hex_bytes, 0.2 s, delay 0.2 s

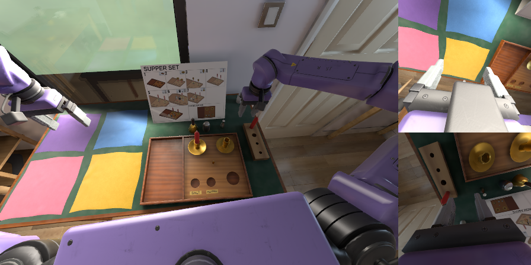R 206 441 375, -1 100 0, -100 -1 -1, 45. L -437 364 264, 0 100 0, 99 0 14, 94. Base. Head -8 58. Camera 630, 0 85 53, 100 0 0

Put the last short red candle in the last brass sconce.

78A6F490080080682685A800800800800800800000800800800800800
